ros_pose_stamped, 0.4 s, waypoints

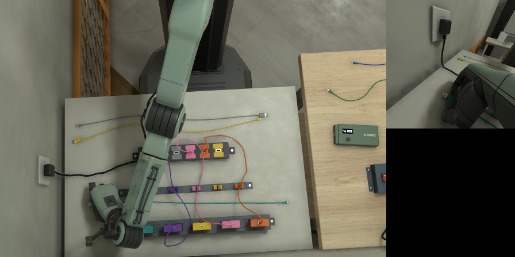R 578 -369 853, 9 -41 -91, -98 -21 0, 9, tips 22 36 129, 23 77 130, 8 52 89, -13 48 80. Base. Camera 627 -53 2269, -20 1 -98, 5 100 0
pose: {position: {x: 0.5781, y: -0.3692, z: 0.8533}, orientation: {x: 0.761, y: -0.613, z: 0.166, w: 0.135}}
gripper: {position: 0.0094}
thumb: {thumb_x: 0.0221, thumb_y: 0.0358, thumb_z: 0.1287}
index: {index_x: 0.0235, index_y: 0.0766, index_z: 0.1301}
middle: {middle_x: 0.0079, middle_y: 0.0520, middle_z: 0.0893}
ring: {ring_x: -0.0134, ring_y: 0.0485, ring_z: 0.0797}
base: {forward: 0.0000, left: 0.0000, turn_left: 0.000}

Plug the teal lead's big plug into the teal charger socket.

pose: {position: {x: 0.5784, y: -0.3694, z: 0.8438}, orientation: {x: 0.761, y: -0.612, z: 0.166, w: 0.134}}
gripper: {position: 0.0093}
thumb: {thumb_x: 0.0219, thumb_y: 0.0350, thumb_z: 0.1288}
index: {index_x: 0.0234, index_y: 0.0763, index_z: 0.1301}
middle: {middle_x: 0.0079, middle_y: 0.0520, middle_z: 0.0894}
ring: {ring_x: -0.0135, ring_y: 0.0483, ring_z: 0.0790}
base: {forward: 0.0001, left: 0.0000, turn_left: 0.000}
